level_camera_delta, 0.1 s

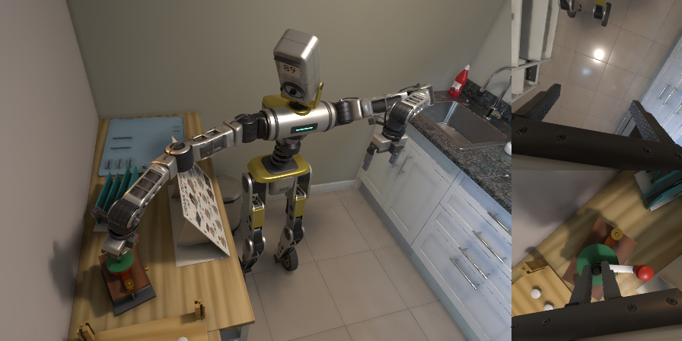R -345 855 573, -29 95 10, 20 -4 98, 16. L 502 704 889, 0 100 0, 93 0 37, 110. Base. Camera 1047, 5 66 75, 100 -8 0

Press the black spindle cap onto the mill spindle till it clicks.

R500502500500500500484 L500500500
